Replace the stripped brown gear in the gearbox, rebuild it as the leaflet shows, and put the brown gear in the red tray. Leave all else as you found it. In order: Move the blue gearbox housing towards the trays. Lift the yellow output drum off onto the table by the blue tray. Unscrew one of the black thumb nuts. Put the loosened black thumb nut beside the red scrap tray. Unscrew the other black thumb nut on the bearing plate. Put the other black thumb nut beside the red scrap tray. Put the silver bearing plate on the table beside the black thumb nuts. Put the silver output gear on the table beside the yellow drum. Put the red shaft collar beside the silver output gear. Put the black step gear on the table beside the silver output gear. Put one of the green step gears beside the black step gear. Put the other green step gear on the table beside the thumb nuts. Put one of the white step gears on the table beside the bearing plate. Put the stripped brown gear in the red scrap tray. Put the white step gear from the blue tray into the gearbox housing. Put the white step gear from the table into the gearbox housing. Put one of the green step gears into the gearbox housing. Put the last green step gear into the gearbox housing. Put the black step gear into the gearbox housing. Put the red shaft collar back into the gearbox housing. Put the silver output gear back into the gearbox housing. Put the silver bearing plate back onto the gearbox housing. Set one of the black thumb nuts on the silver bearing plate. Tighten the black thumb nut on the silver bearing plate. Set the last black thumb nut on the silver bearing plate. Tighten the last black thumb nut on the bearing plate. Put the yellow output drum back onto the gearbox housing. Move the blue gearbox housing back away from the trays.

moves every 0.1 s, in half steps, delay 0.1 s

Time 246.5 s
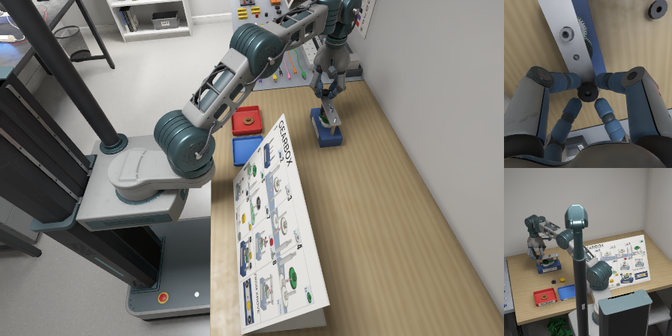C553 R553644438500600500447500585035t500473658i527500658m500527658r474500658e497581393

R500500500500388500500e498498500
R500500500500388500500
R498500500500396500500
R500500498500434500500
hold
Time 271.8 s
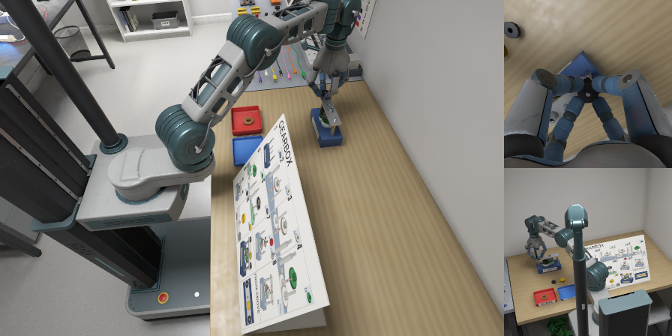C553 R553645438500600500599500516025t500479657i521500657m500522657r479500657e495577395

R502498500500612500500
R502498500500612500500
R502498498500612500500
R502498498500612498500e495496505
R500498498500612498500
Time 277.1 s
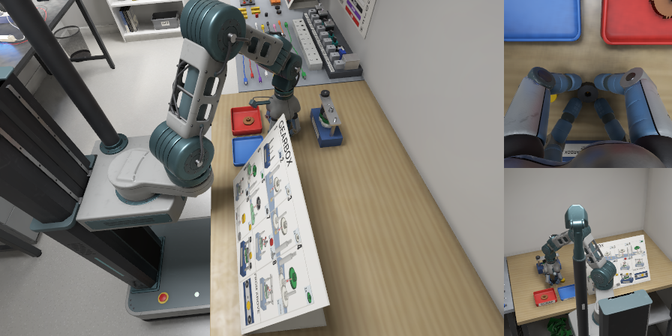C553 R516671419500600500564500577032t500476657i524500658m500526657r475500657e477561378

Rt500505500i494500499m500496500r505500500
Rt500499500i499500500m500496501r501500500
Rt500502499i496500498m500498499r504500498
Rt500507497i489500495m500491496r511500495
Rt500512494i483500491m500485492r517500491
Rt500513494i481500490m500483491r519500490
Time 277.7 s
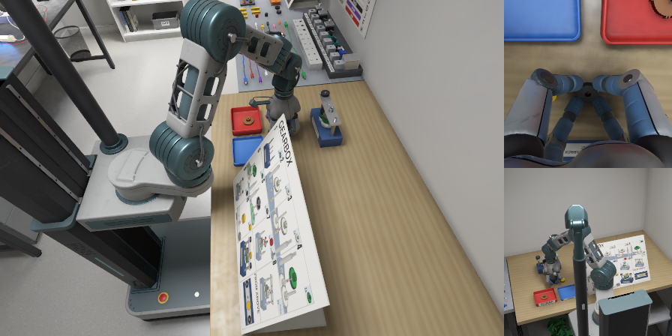C553 R516671419500600500564500577026t500478657i522500658m500523657r477500658e477561378

Rr518500491
Rt500511495
hold
hold
R500490500
R500482500
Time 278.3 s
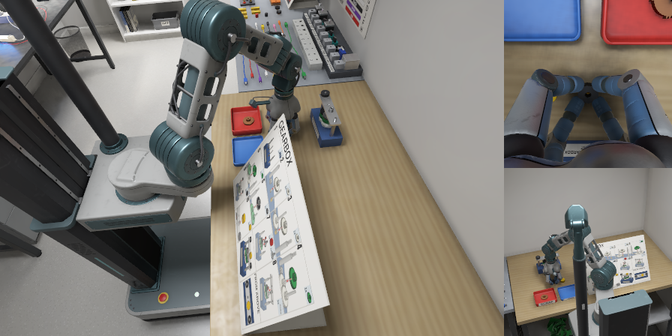C553 R516671419500600500564500577024t500479657i521500657m500522657r478500657e477561378

R500478500
R502478500500492500500
R504472500500460500500
R512464497500424500500
R527452493500404500500
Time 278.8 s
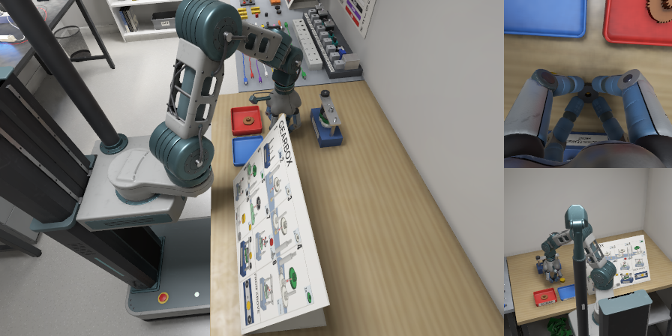C553 R516666419500600500560500580024t500479657i521500657m500522657r478500657e475559376

R543446487500400500500
R554442482500400500500
R558438481500402500500
R558436483498402500500
R562440483498400500500
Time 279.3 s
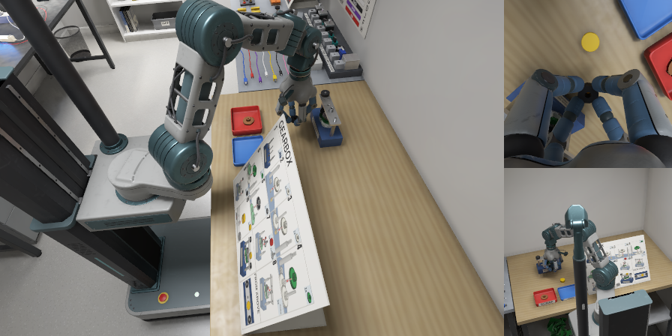C553 R528651415500600501469499595024t500479657i521500657m500522657r478500657e477559371

R568450480500400500500
R576464477500400500500
R580482475500402498500
R578498477500402498500e551542502
R564502480500400498500
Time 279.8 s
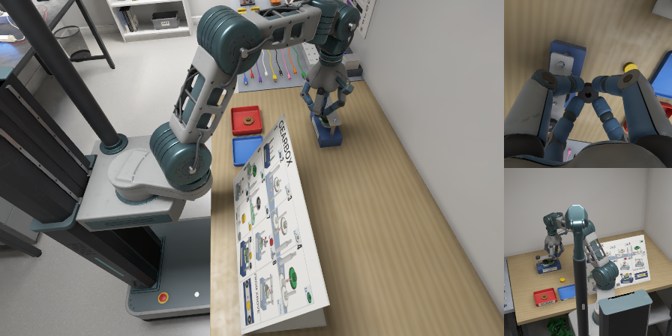C553 R546639409499600500406500534024t500479657i521500657m500522657r478500657e486564371

R547502484502406500500
R524502495502442500500
R508502499500478498500
hold
hold
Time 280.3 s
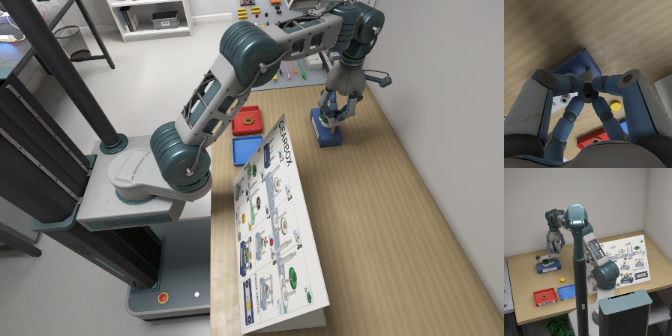C553 R556640406499600500404499473024t500479657i521500657m500522657r478500657e494570371

R502502500
R502506500
R500510500
R500514498
R500510498
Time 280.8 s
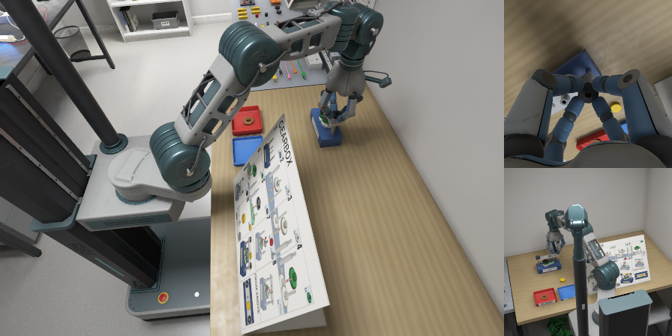C553 R557641406500600500404500472024t500479657i521500657m500522657r478500657e493571371

hold
hold
R500506500
R500510500500508500500
R500508500500546500500
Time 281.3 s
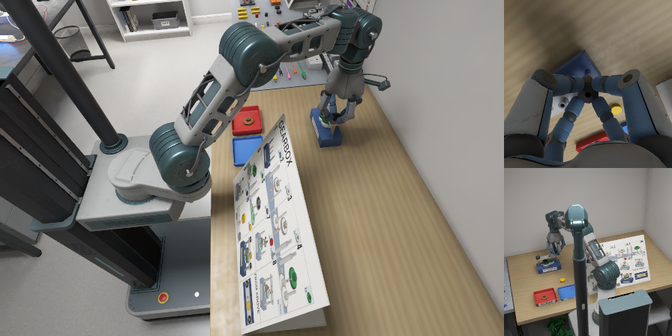C553 R557643406500600500404500473024t500479657i521500657m500522657r478500657e494571371

R500502500500586500500
R500500500500608500500
R500500500500612500500
R500500500500612500500
R500500500500612500500
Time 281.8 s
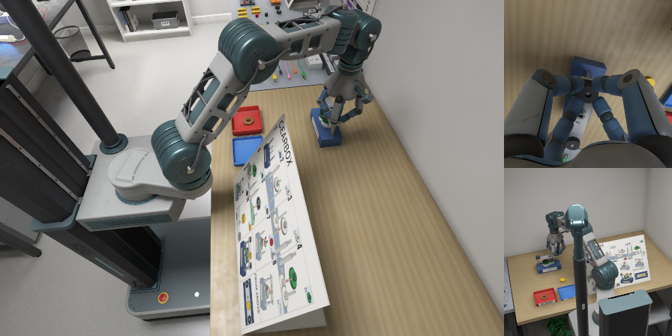C553 R556643406500600500410500543024t500479657i521500657m500522657r478500657e493569372

R500500502500612500500
R502500502500612500500
R502500502500612500500
R502500502500612500500
R502500500500610500500e500500504
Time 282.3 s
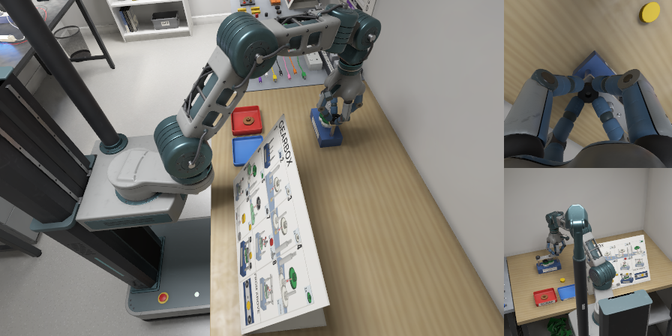C553 R556644406500600500490500600024t500479657i521500657m500522657r479500657e493567374

R502500500500610500500
R502500500500612500500i481499491m501483492r517499492
R502500500500612500500
R502500500500612500500
R502500500500612500500i481499491m501483492r517499492
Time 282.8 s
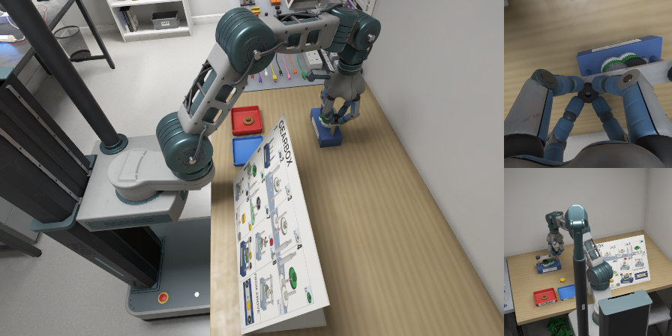C553 R556644406500600500585500552024t500479657i521500657m500522657r479500657e492566376

R502500500500612500500i481499491m501483492r517499492
R502500500500612500500i481499490m501483491r517499491
R502500500500612500500i481499490m501483491r517499491
R502500500500612500500i481499490m501483491r517499491
R502500500500612498500t500511495i481499490m501484492r517499492
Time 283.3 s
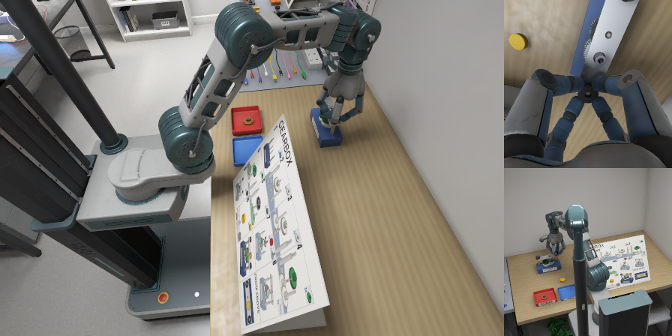C553 R556644406499600500589500454024t500479657i521500657m500522656r478500657e491565379

R500500498500612498500i481499491m501484492r517499492e496496504
R500498498500612500500i482498491m501484492r518498492
R500500498500612500500i481498491m501483492r518498492
R500500500500612500500i481498490m501484492r517498492
R500500498500604500500t500508497i486499493m501487494r513499494
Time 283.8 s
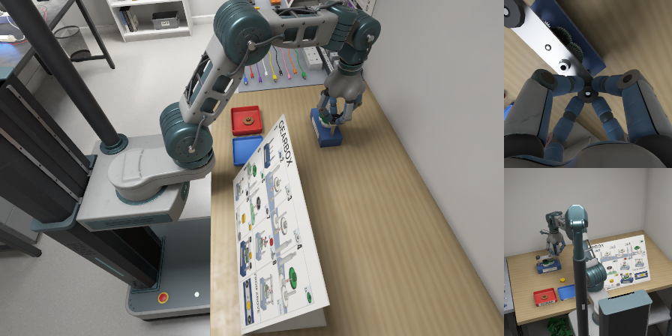C553 R556644406500600500507500400024t500479657i521500657m500522656r478500657e490564381

R500500498500566500500t500503499i495500498m500496498r505500498
R500498500500526500500t500499500i501500500m500501500r499500500
Rt500497500i503500500m500503500r497500500
R500500500t500497500i503500500m500503500r496500500
hold
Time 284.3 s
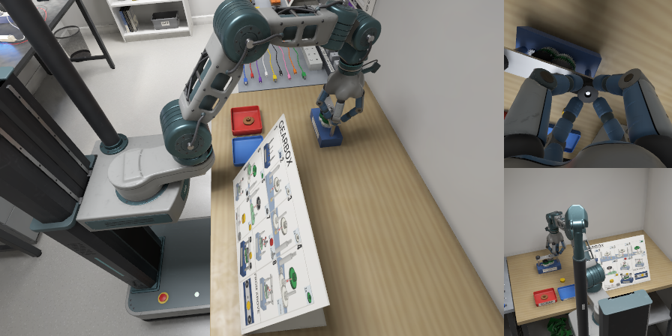C553 R557643406500600500467500405028t500477657i523500658m500524657r476500658e490564382

Rt500498500i503500500m500501500
Rt500498500
R498500500500492500500i502500500
R500500500500454500500m500501501
R500500500500412500500
R500500500500392500500
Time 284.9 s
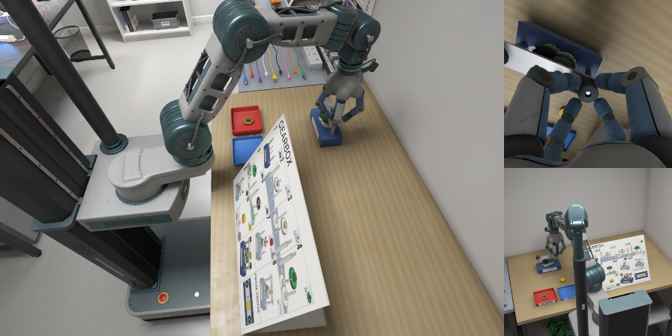C553 R556644406500600500481500402034t500474657i526500658m500526657r474500658e490564382

R500500498500390500500
R500500498500388500500
R500500500500388500500
R500500500500388500500
R500500500500388500500
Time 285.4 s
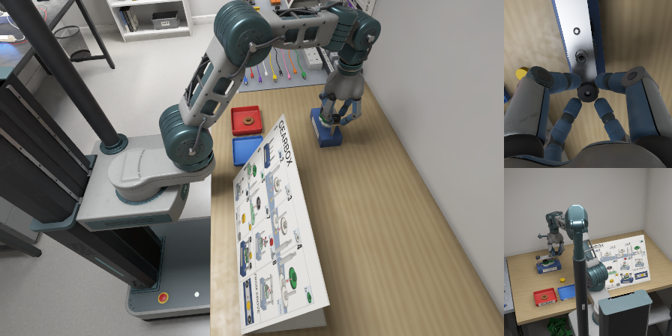C553 R556644406500600500573500431035t500473657i527500658m500527658r473500658e491565379

R500500500500390500500
R500498500500390500500
R500498500500388500500
R500500500500388500500
R500500500500388500500
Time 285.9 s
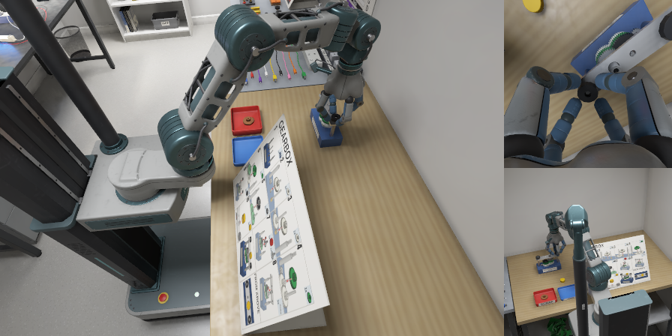C553 R556643406500600500597500526035t500473657i527500658m500527658r473500658e491566377

R500500500500388500500
R500500500500390500500e507510487
R500500500500390500500
R500500498500388500500
R500500500500388500500
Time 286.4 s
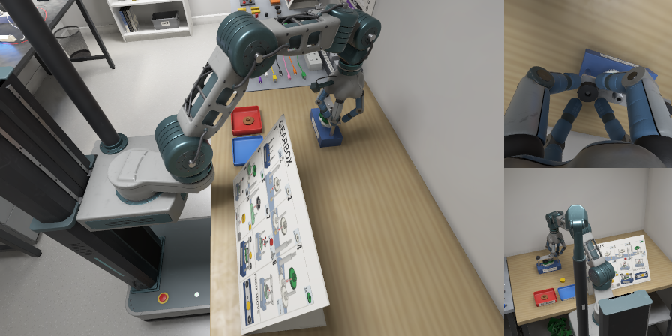C553 R556643406500600500528500596035t500473657i527500658m500527658r473500658e493567374

R500500500500388500500
R500500500500388500500
R500500500500388500500
R500500500500390500500
R500500500500390498500
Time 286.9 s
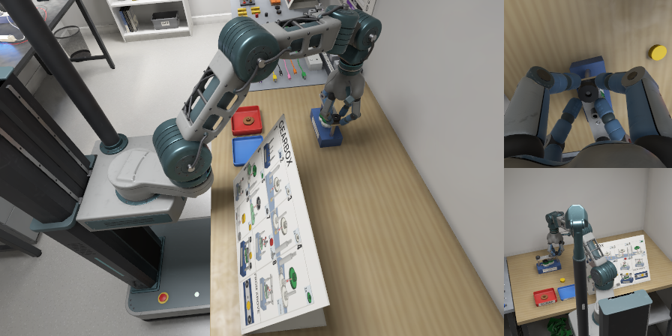C553 R556644406500600500432500574035t500473657i527500658m500527658r473500658e493569373

R500500500500388498500
R500500500500388500500
R500500500500396500500
R500500500500434500500
hold
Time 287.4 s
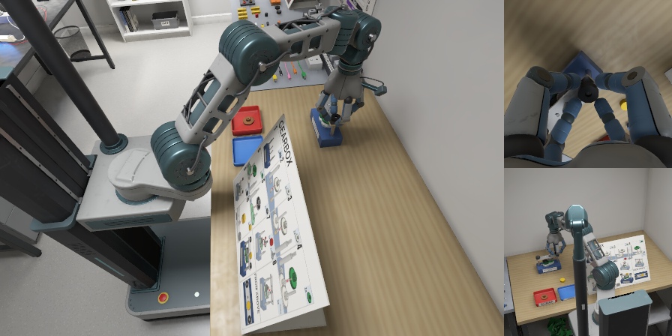C553 R556644406500600500401500483035t500473657i527500658m500527658r473500658e493570372

hold
R500500500500500500500
hold
hold
Rt500505500i495500500m500494500r505500500
hold
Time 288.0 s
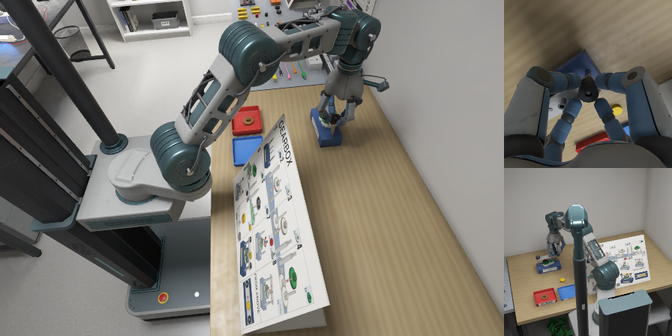C553 R556644406500600500404500472034t500474657i527500658m500527658r474500658e493571372

Rt500505500i495500500m500494500r505500500
Rt500505500i499500500m500499500r505500500
Rt500503499i494500498m500494498r505500498
Rt500507496i487500494m500487494r512500494
Rt500511493i481500490m500480489r518500490
Ri481500490
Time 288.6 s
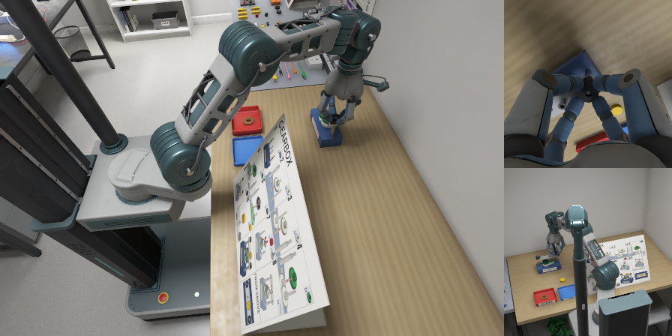C553 R556644406500600500404500472024t500479657i522500658m500522658r478500658e493571372

R500498498500508500500t500511495m500481490
R500498500500546500500i482500491m500482491
R500498500500586500500
R500498500500608500500e500498500
R500498500500612500500
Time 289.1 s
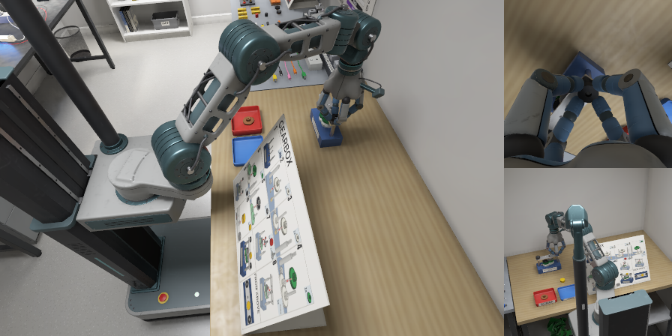C553 R556644406500600500401500514023t500479657i522500657m500521657r479500657e493570372

R500498500500612500500
R500498500500612500500
R500498500500612500500
R500498500500612500500
R500498500500612500500
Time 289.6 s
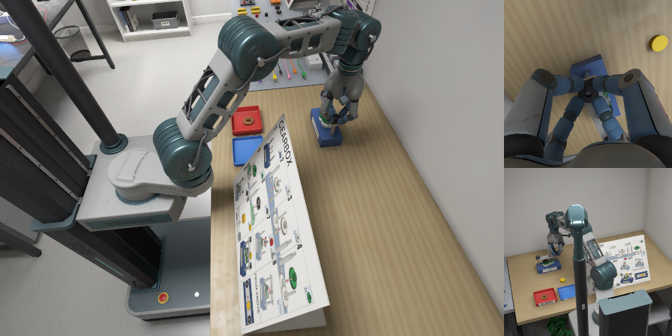C553 R556644406500600500460500592023t500479657i522500657m500521657r479500657e493569373

R500498500500612500500
R500498500500612500500
R500498500500612500500e500500502
R500498500500610500500
R500498500500610500500
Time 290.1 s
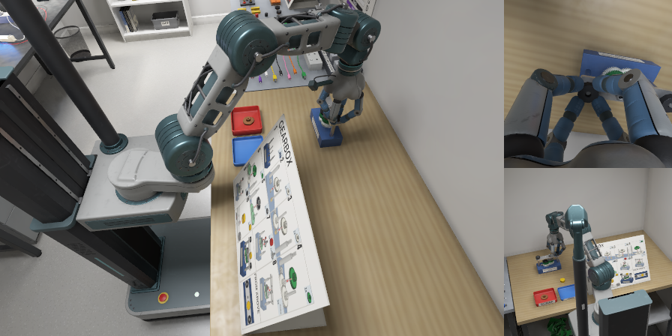C553 R556644406500600500558500582023t500479657i522500657m500521657r479500657e492567374

R500498500500612500500
R500498500500612500500
R500498500500612500500
R500498500500612500500
R500498500500612500500
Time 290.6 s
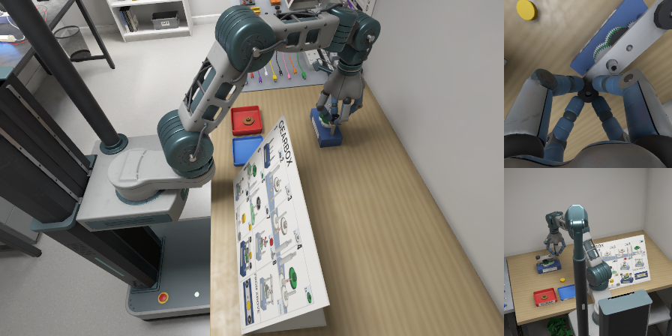C553 R556644406500600500600500493023t500479657i522500657m500521657r479500657e492566377

R500498500500612500500
R500498500500612500500
R500498500500612500500
R500498500500612500500
R500498500500612500500
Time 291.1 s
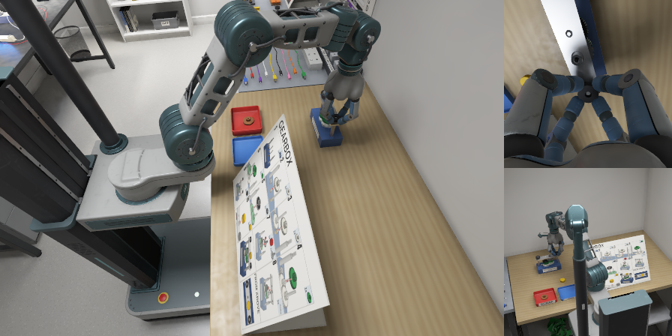C553 R556644406500600500555500416023t500479657i522500657m500521657r479500657e491565380

R500498500500612500500
R500498500500604500500t500508497i486500494m500486494r513500494
R500498500500566500500t500503499i495500498m500495498r505500498
Rt500499500i501500500m500501500r499500500
Rt500497500i503500500m500503500r497500500
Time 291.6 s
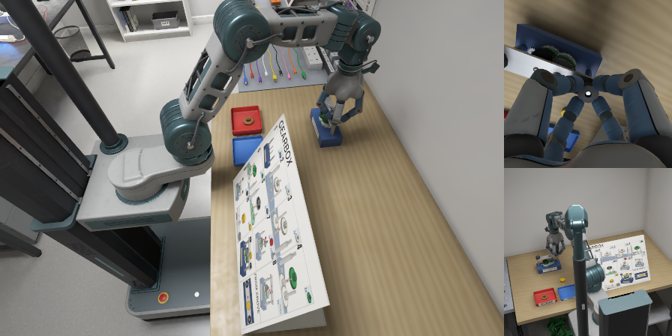C553 R556644406500600500468500405025t500478657i522500658m500522658r478500657e490564382

Rt500496500i503500500m500503500r497500500
Rm500502499
Ri502500500m500502500r498500500
Rm500502500
R500500500500494500500t500499500
R500500500500456500500i501500500r499500500
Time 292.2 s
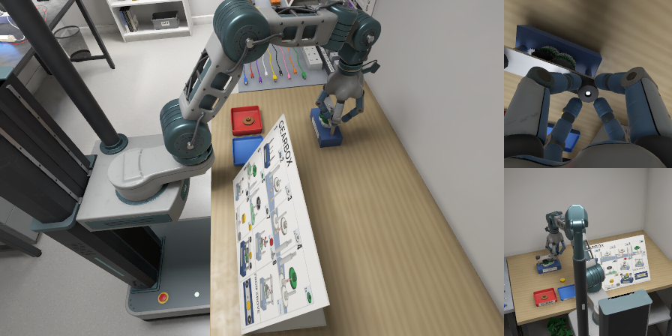C553 R556644406500600500468500405033t500474657i526500658m500526657r474500658e490564382

R500500500500414500500
R500500498500392500500
R500500500500388500500
R500500500500388500500
R500500500500388500500e506504483
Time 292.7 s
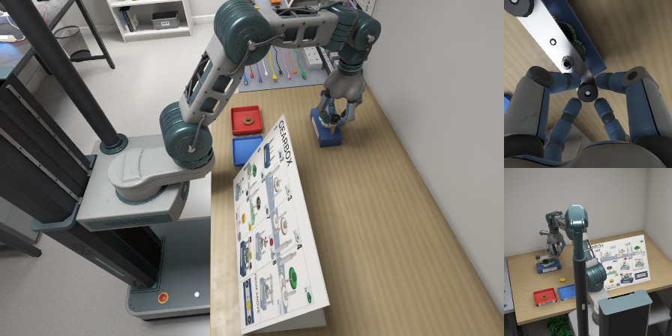C553 R556644406500600500539500408035t500473657i527500658m500527658r473500658e490564381

R500500498500388500500
R500500498500388500500
R500500502500388500500
R500500502500388500500
R500500498500390500500
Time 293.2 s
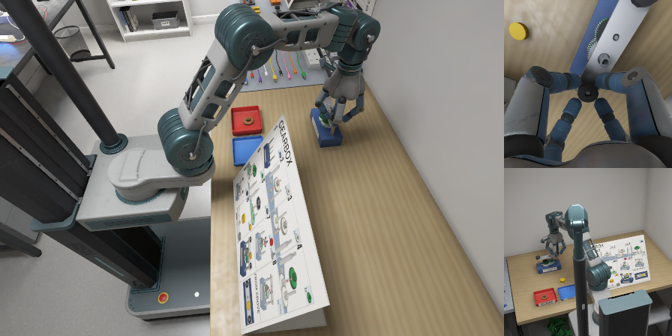C553 R556644406500600500597500476035t500473657i527500658m500527658r473500658e491565377

R500500498500390502500
R500500500500388502500
R500500502500388500500
R500498500500390500500
R500500500500390500500
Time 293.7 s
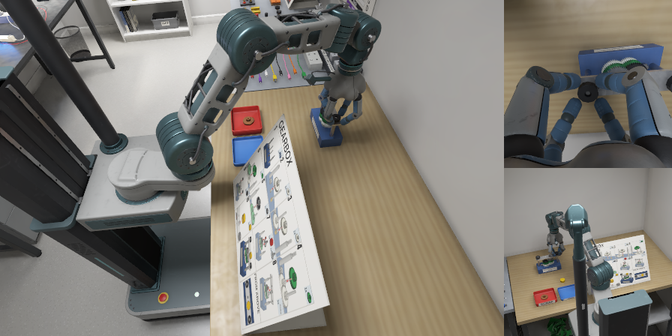C553 R556644406500600500564500577035t500473657i527500658m500527658r473500658e492567375

R500500500500388500500
R500500500500388500500
R500500500500388500500
R500500500500388500500e503512490
R500500500500388500500
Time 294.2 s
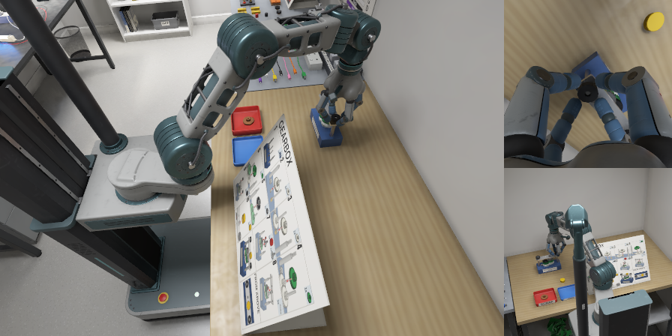C553 R556644406500600500478500597035t500473657i527500658m500527658r473500658e493568374

R498500498500390500500
R500500500500390500500
R500500500500388500500
R500500500500388500500
R500500500502396500500
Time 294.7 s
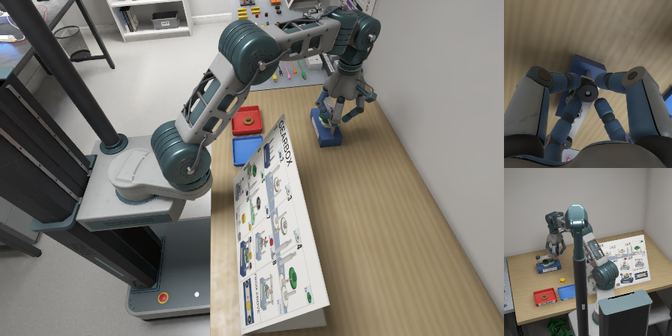C553 R556644406500600500405500532035t500473657i527500658m500527658r473500658e493570372

R500500500502434500500
R500498498500476500500
R500498500
hold
Rt500504500i494500500m500495500r505500500
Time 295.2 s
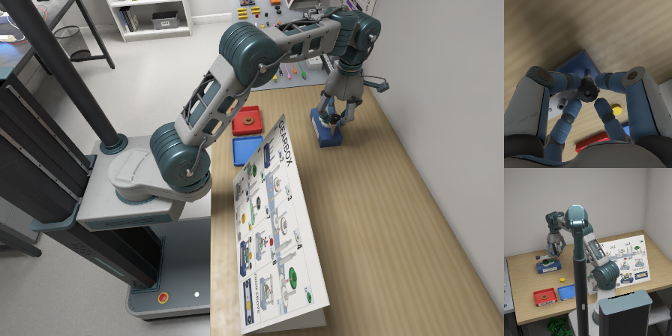C553 R556644406500600500404500472035t500473657i527500658m500527658r473500658e494571371

hold
Rt500504500m500495500r505500500
Rt500505500r505500500
Rt500502499i496500498m500496498r503500498
Rt500506497i489500495m500489495r510500495
Rt500508496i485500493m500485493r513500493
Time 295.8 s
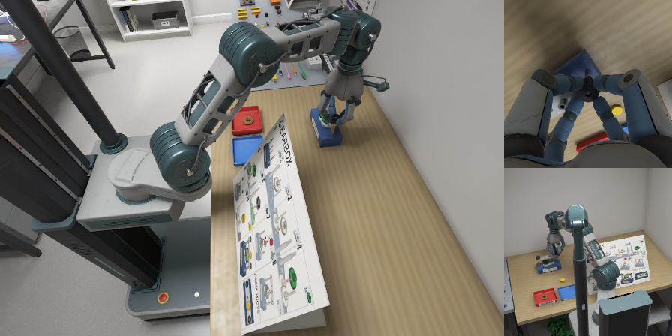C553 R556644406500600500404500473027t500477658i523500658m500523658r478500658e494571372

hold
R500500500500506500500m500487494
R500500500500544500500i487500494
R500500500500586500500
R500500500500608500500t500508496i486500493m500486493r513500494
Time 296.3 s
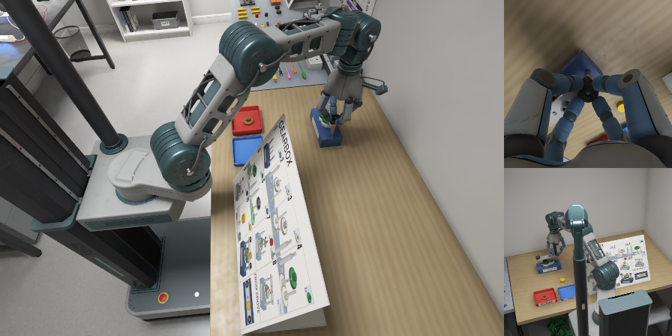C553 R556644406500600500400500494025t500478657i521500657m500522657r479500657e494571372

R500500500500612500500t500509495i484500492m500484492r515500493
R500500500500612500500t500510495i482500491m500483491r516500492e498496502
R500500500500612500500m500482491r517500491
R500498500500612500500i482500491
R500498500500612500500
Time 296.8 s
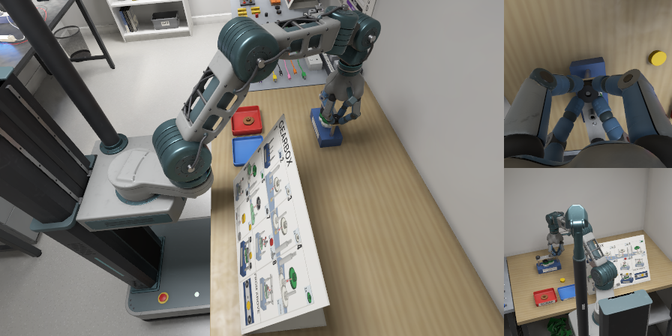C553 R556644406500600500434500575025t500478656i521500657m500522657r479500657e493569373

R500498500500612500500
R500498500500612500500
R500498500500612500500e500498504
R500498500500612500500
R500498500500612500500
